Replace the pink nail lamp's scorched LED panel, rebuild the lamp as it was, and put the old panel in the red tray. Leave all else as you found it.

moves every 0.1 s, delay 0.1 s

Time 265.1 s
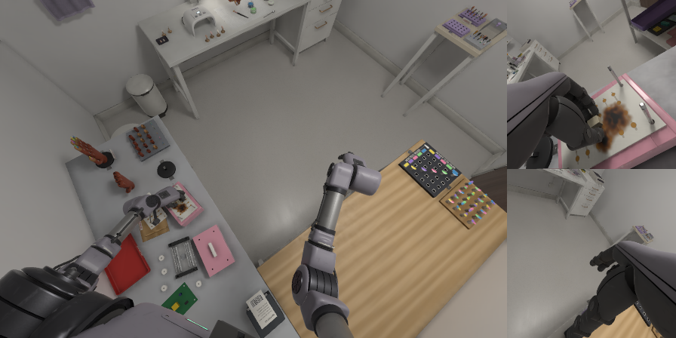C569 R585685321500600500537500593096t515488623i526605624m505606625r484606622l460602603e538644227 L409742301500600500428500430020t515471624i522436626m505437626r489460566l473462560e390639227

Li499506500m500506500
Lt500495500i499506500m500506500
Lt500499499i500502499m500502499
Lt501492498i500503499m500503498r500500499l500500499
Lt501487496i500505498m500505497r500500497l500500497
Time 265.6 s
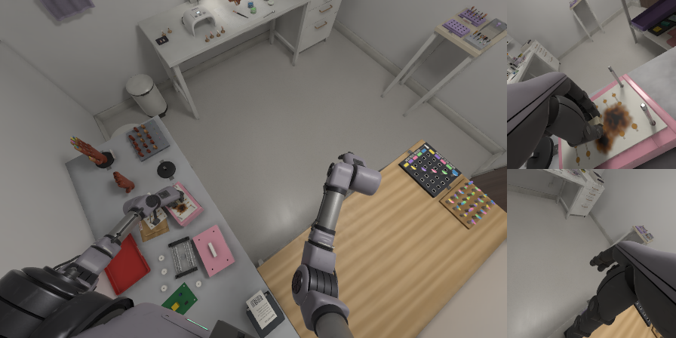C569 R585685321500600500537500593096t515488623i526605624m505606625r484606622l460602603e538644227 L410742301500600500428500430012t515469625i521442626m505442626r489460566l473462560e390639227

Lt502484495i499507497m500507496
Lr500500497
Li499508497m500508496r500500497l500500498
Lm500508497l500500498
L499499500r500500497l500500498
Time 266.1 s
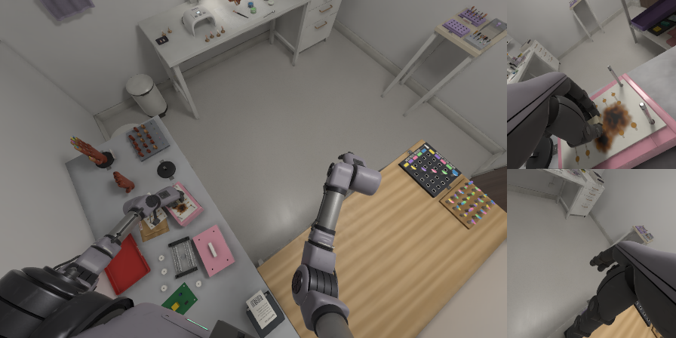C569 R585685321500600500537500593096t515488623i526605624m505606625r484606622l460602603e538644227 L409743301500600500428500430009t515466624i521442625m505442625r489460562l473462556e390639227

L499495500r500500497l500500498
L500490500
L500484500r500499497l500499498
L500481500
L500479500
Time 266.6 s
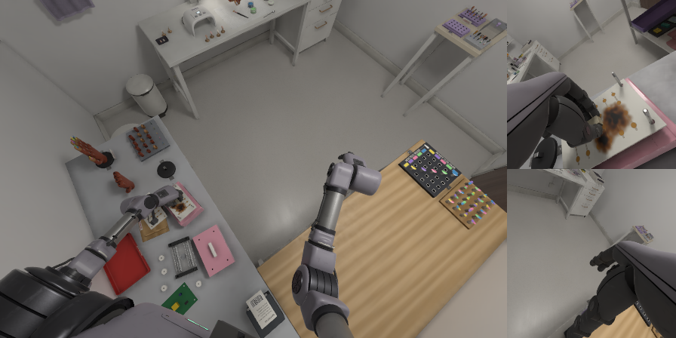C569 R585685321500600500537500593096t515488623i526605624m505606625r484606622l460602603e538644227 L409737301500600500428500430009t515466624i521442625m505442626r488459558l473462553e388637225

L500479500r500499499l500499498
L500479500
L500480500
L500483500
L500487500
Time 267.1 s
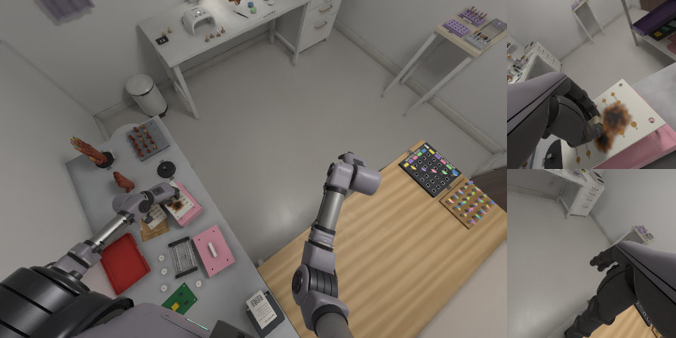C569 R585685321500600500537500593096t515488623i526605624m505606625r484606622l460602603e538644227 L409726301500600500428500430009t515467624i521442625m505443626r488458556l472461551e380630222

L500493500
hold
hold
hold
B501504500
B504516500
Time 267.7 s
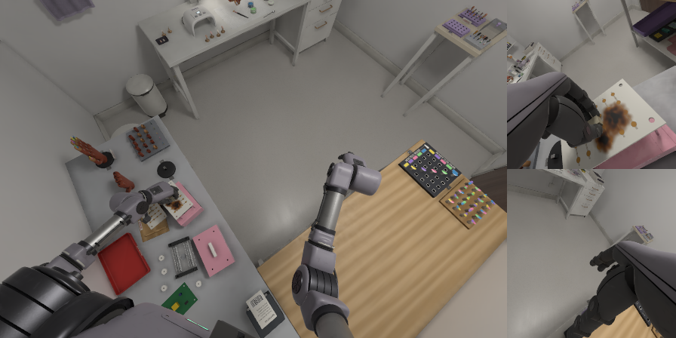C569 R585685321500600500537500593096t515488623i526605624m505606625r484606622l460602603e538644227 L409724301500600500428500430009t515467624i521442625m505443626r488458556l472461551e377628221

B508532500
B511544500
B512546500
B510538500
B507525500
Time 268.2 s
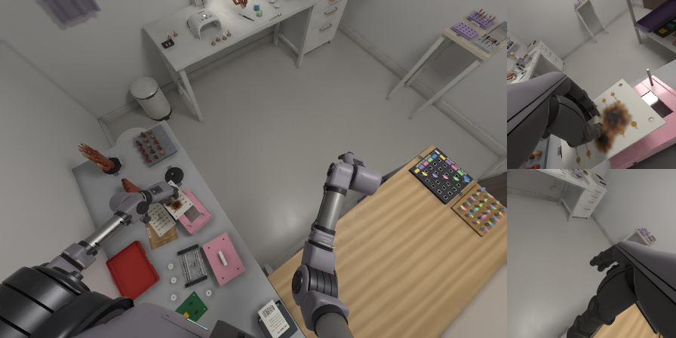C568 R584682320500600500539500592096t515488623i526605624m505606625r484606622l460602603e536640228 L408721304500600500427500432009t515467624i521442625m505443626r488458556l472461551e375625225

hold
hold
hold
hold
hold
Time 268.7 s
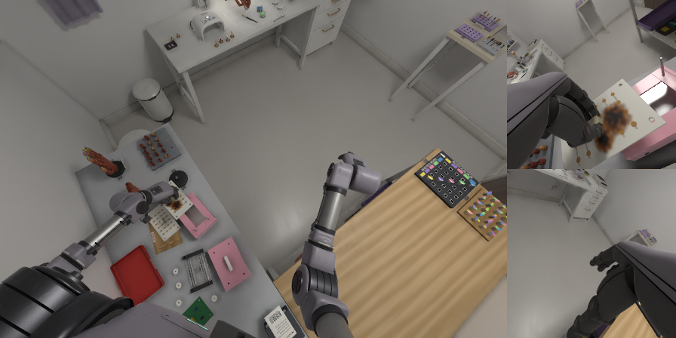C569 R585689319500600500538500593096t515488623i526605624m505606625r484606622l460602603e539648226 L410728301500600500428500430009t515467624i521442625m505443626r488458556l472461551e378632221

hold
hold
hold
L499500497500493500500t500485495r500499499l500499500
L499500495500486500500
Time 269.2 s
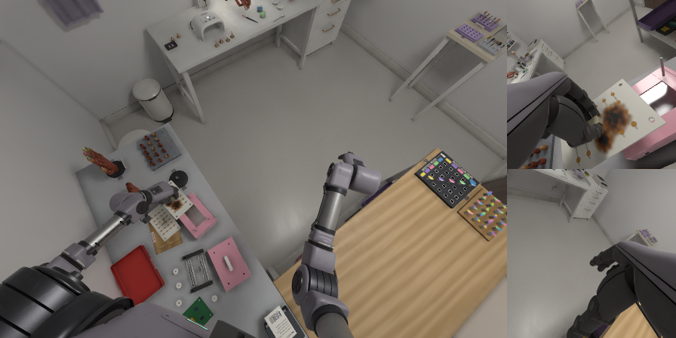C569 R585689320500600500538500593096t515488623i526605624m505606625r484606622l460602603e539648226 L410728301500600500429500430009t515467624i521442625m505443626r488458556l472461551e378632221

L499501492500482500500
L499500493500481500500
L499500493500481500500
L499501492500481500500
L498501492500482500500
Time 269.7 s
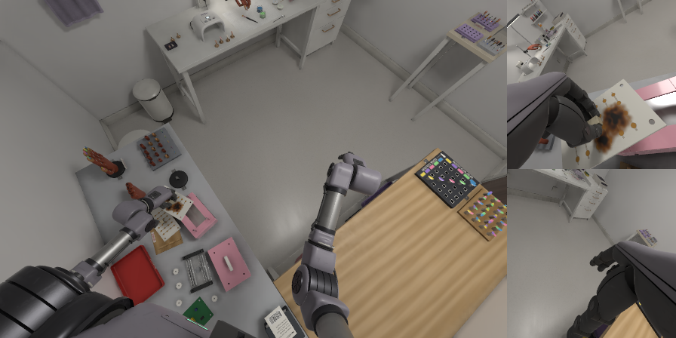C569 R585689320500600500538500593096t515488623i526605624m505606625r484606622l460602603e539648226 L409728297500600500456500410009t514466624i521442625m505442626r488457555l472460551e383634211

L497500491500481500500
L496500490500481500500
L496501490500481500500
L496501490500481501500
L496500489500481501500
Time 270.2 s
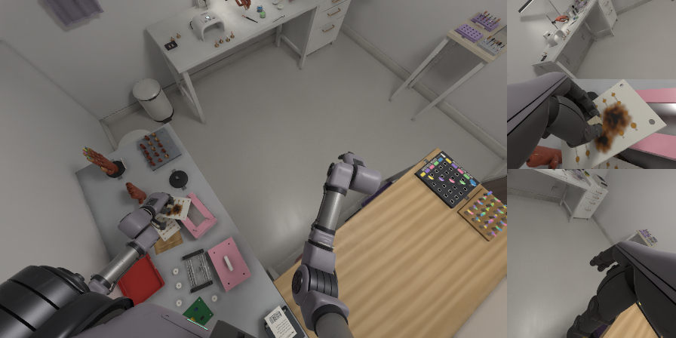C569 R585689320500600500538500593096t515488623i526605624m505606625r484606622l460602603e539648226 L407728292500600499490499401009t514466624i521442625m505442626r488457555l472460551e389636202

L495500488501481500500t502485495m500508496
L494500488501481500500
L494501487500481500500
L494500487500481500500
L493500486500481500500
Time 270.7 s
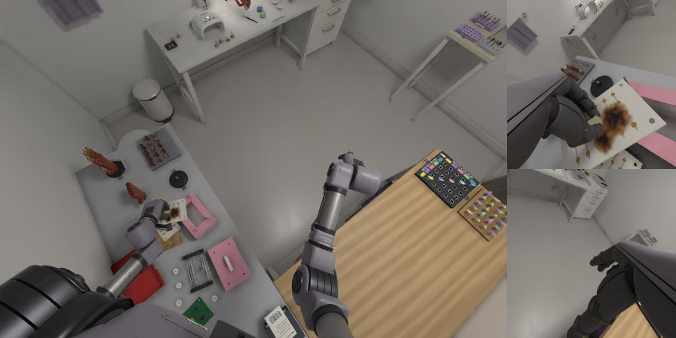C569 R585689320500600500538500593096t515488623i526605624m505606625r484606622l460602603e539648226 L405729285500600500525500403009t515467624i521442625m505443626r488457555l472460551e393636196

L492500485500481500500
L492501485500481500500
L493501484499481500500
L493500485499482500500
L492500485500482500500
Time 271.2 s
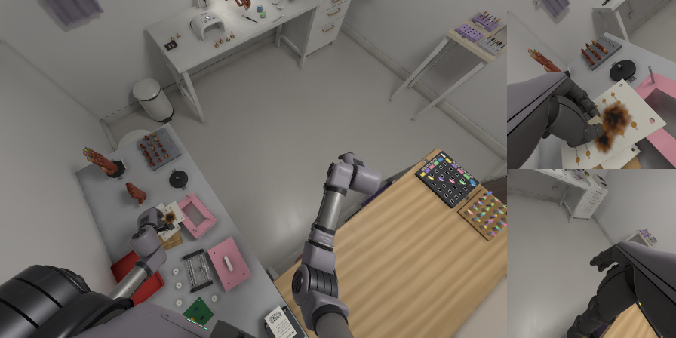C569 R585689320500600500538500593096t515488623i526605624m505606625r484606622l460602603e539648226 L401729277500600499557499418009t515467624i521442625m505443626r488457555l472460551e397636191

L491500484500481500500
L491501483500481500500
L491501482500482500500
L489501481499481501500
L488502480499481501500
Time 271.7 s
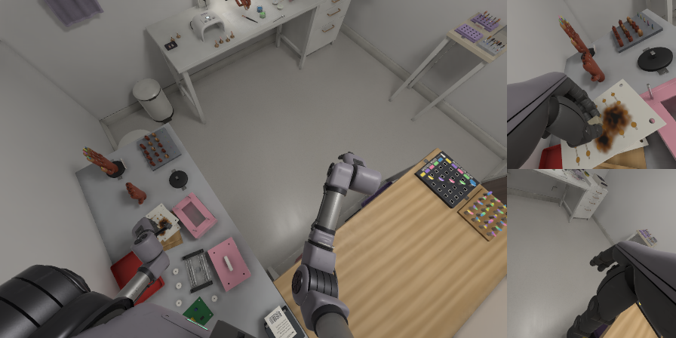C569 R585689320500600500538500593096t515488623i526605624m505606625r484606622l460602603e539648226 L396729268501600500582499442009t515467624i521442625m505443626r488457555l472460551e400636187

L489505480500482500500
L489508479500482500500
L488510479499481500500
L487510479499481500500
L486510477500481501500
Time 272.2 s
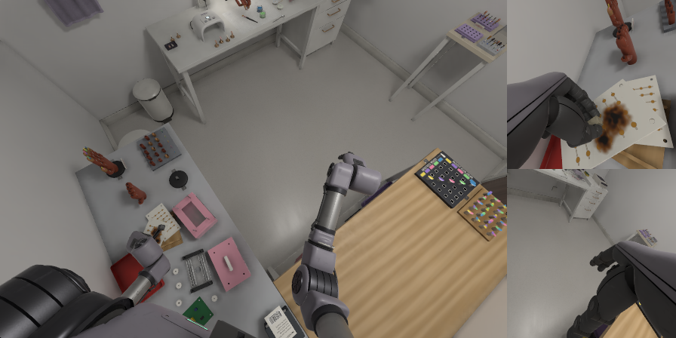C569 R585689320500600500538500593096t515488623i526605624m505606625r484606622l460602603e539648226 L389733257501600500597499474009t515467624i521442625m505443626r488457555l472460551e401636186

L485511476500481501500
L486511477499482500500
L485511477499481500500
L486510476500482500500
L485510475500482500500
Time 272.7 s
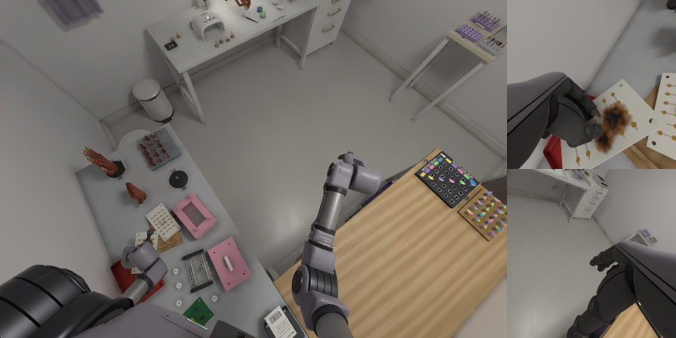C569 R585689320500600500538500593096t515488623i526605624m505606625r484606622l460602603e539648226 L382739244500600500600500509009t515467624i521442625m505443626r488457555l472460551e401636186

L484510474499481500500
L484510474499481500500
L483511473500481500500
L483511473500481500500
L484510474499482500500
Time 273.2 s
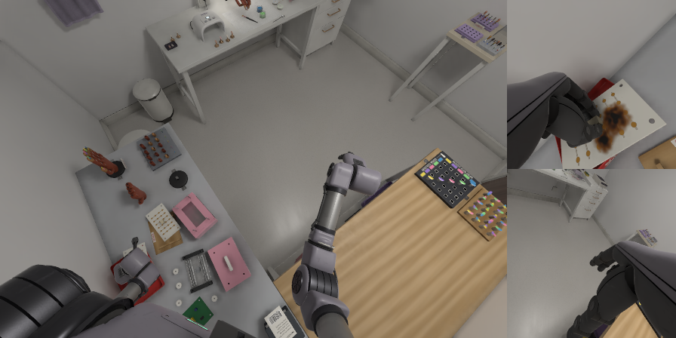C569 R585689320500600500538500593096t515488623i526605624m505606625r484606622l460602603e539648226 L373745229501600500590500543009t515467624i521442625m505443626r488457555l472460551e398635187

L487508479499485500500
L489506484500489500500
L494503491500494500500
hold
hold
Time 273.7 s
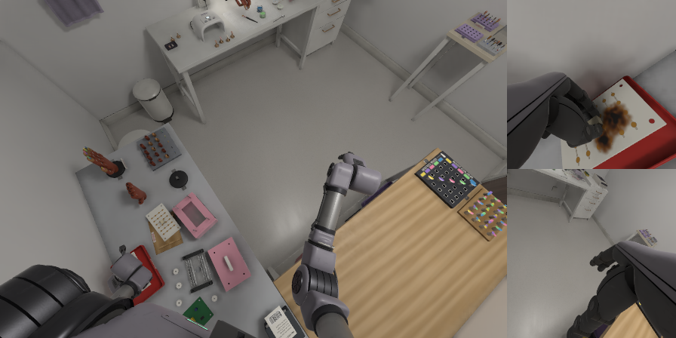C569 R585689320500600500538500593096t515488623i526605624m505606625r484606622l460602603e539648226 L368748221501600500580500561009t515467624i521442625m505443626r488457555l472460551e395634189

hold
L500508498500499501500
L501517495
L502525494500498500500
L500528496
L500523499
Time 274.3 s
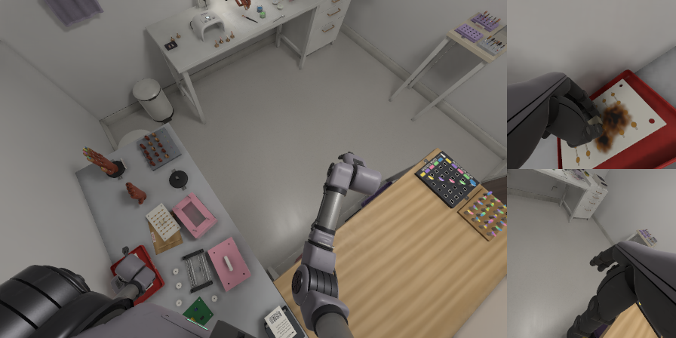C569 R585689319500600500538500593096t515488623i526605624m505606625r484606622l460602603e539648226 L368755219500600500578500562009t515467624i521442625m505443626r488457555l472460551e400639192

L500516500
L500508500
hold
hold
hold
